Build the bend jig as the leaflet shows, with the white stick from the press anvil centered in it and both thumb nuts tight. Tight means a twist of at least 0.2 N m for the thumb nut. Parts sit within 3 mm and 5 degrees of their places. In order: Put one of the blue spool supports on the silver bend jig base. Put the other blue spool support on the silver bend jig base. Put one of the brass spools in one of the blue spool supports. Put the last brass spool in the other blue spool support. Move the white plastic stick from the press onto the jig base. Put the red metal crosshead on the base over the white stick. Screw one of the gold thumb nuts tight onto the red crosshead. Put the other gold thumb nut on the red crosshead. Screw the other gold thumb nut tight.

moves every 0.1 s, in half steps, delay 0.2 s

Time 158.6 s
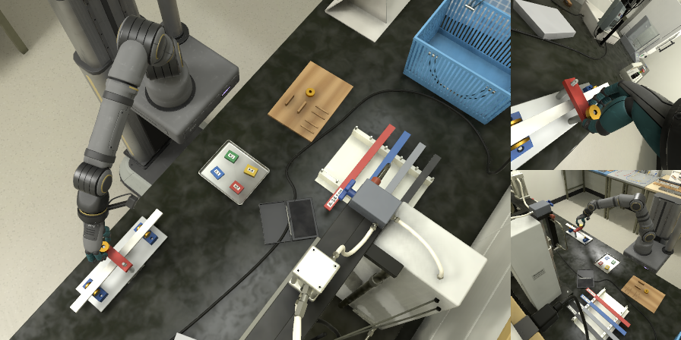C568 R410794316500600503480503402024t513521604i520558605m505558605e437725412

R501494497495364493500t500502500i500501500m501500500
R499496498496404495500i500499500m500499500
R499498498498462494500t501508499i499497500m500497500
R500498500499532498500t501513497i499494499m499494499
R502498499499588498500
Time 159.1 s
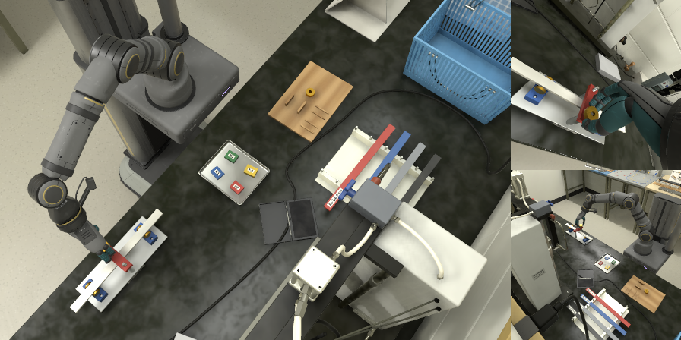C568 R410793315499600501565501424025t513521604i520558605m506558605e423732403

R502500499500624500500t500513496i500494498m500494498
R502500499500640500500
R502500499500640500500i499495499
R502498499497632499500t502512497
R501496497494596500500t503512497
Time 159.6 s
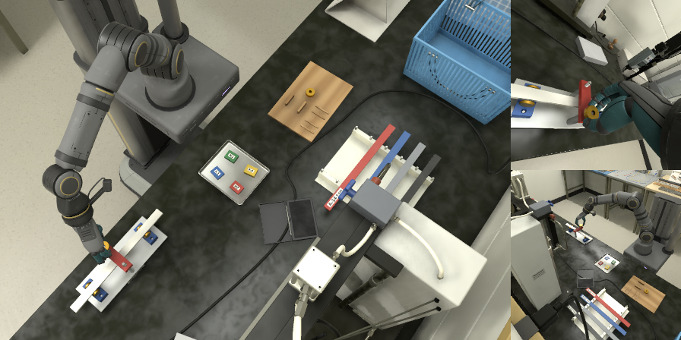C568 R410793315500600502520502402020t512523604i520555605m505556605e430726410

R501496497494558502500
R501498497496526502500
hold
hold
hold
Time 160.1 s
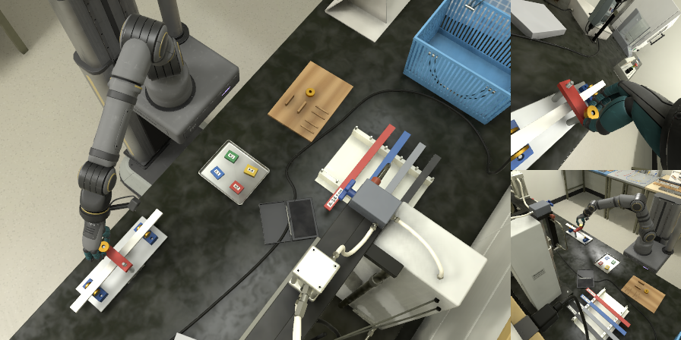C568 R410793315500600500461500408020t512523604i520556605m505556605e440725412

R502500499502544499500
R501500497502586499500e575528466
R501500497501622502500t503510498m500495499
R501498497500640504500t503512497m500494498
R501496497500648504500
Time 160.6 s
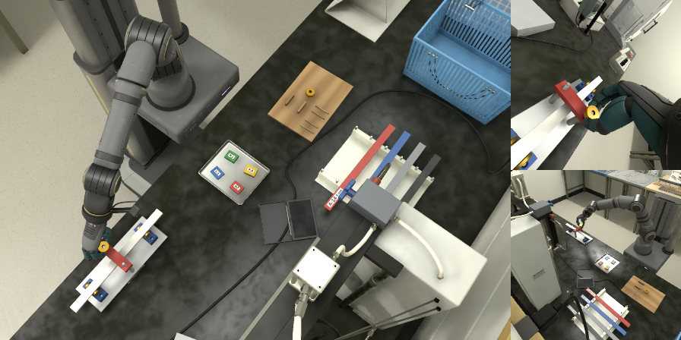C568 R410793315502600501445502417020t512523604i520555605m505556605e444726410

R502498499500644504500t502511498i499496499m500496499
R502498499500610504500t501504499i500499499m500499499
R502500499499562503500t501500500i500501500m500501500
R502500499501490502500t501499500i500502500m500501500
R500500500500426500500t501498500i500502500m500501500
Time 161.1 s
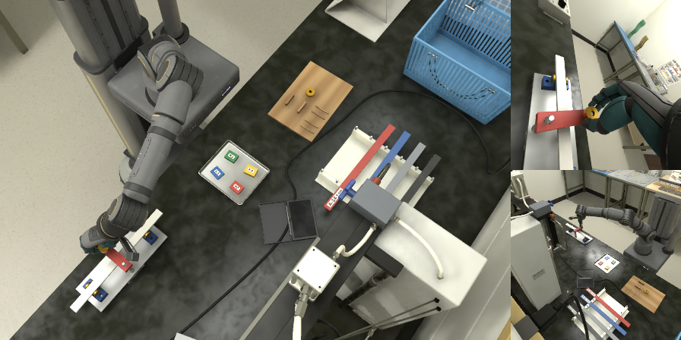C568 R410793315501600500400501494021t512522604i520555605m506556605e458742394

R501500502500382500500
R502500504500360500500
R503502503500354500500
R503502503500354500500
R503498501498360501500m500501500
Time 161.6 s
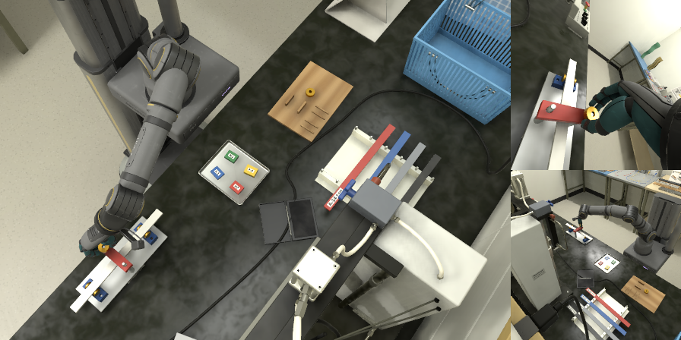C568 R409793315501600501411501455026t513519604i520558605m506558605e455733403

R500494500496364502500i500501500
R500490500494366500500
R499490498495360498500
R500492496494356496500
R500492496496350495500
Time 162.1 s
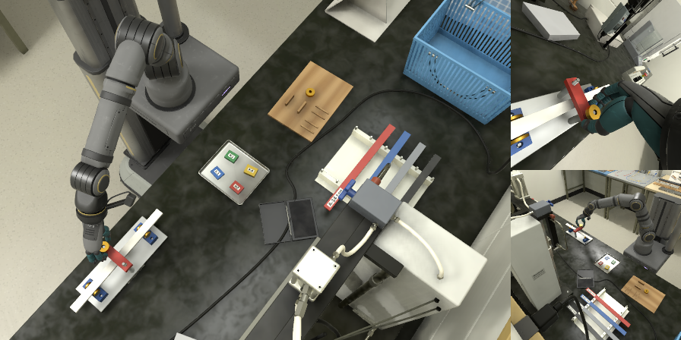C568 R410794316500600503485503401027t513520604i520559605m506559605e436725411

R499494498494374496500t499504500i500497500
R499496498496418495500
R500498500496484495500t499500500i500497500
R502498499499552498500t500503499i500501500m500499500
R502500499500602500500t500508498i500499500m500496499
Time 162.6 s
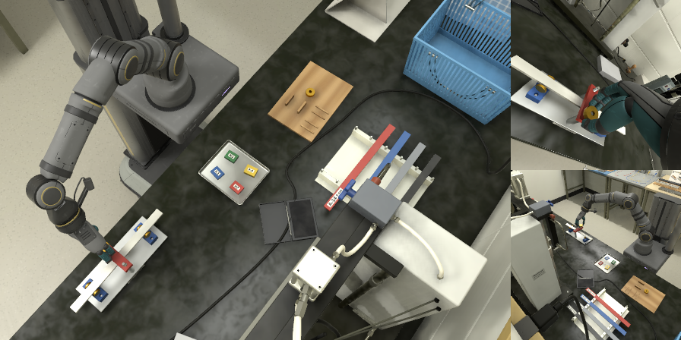C568 R410793315499600501567501426025t513521605i520557605m506559605e423732402

R503500501500630500500t501514496i499497499m500494498
R503500501500640500500i499496499
R503498501497638499500t502513497i499494499m499495499
R504498498497634499500
R503498497496634502500t503511498
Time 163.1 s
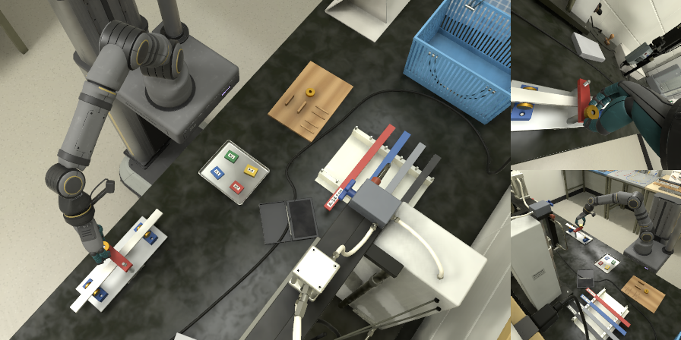C568 R409794315499600502514502401021t511524604i520557605m506556604e431726410

R503498497497638503500i499493498
R500496496498644505500
R500494496498648505500
R501494497499652507500
R501496497499642507500t502509498i499496499m500497499
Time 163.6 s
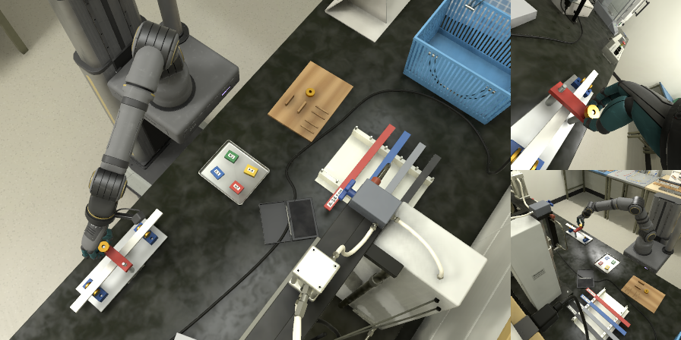C568 R410794315503600502430503429020t512524604i520557605m505556605e448728408

R504498498500602504500t500503499i500499500m500499500
R502500499500548504500t500500499i500501500m500501500
R502498499501476502500t501499500i500502500m500502500
R500498500501416502500t501499500i500502500
R501498502500376500500i500502500
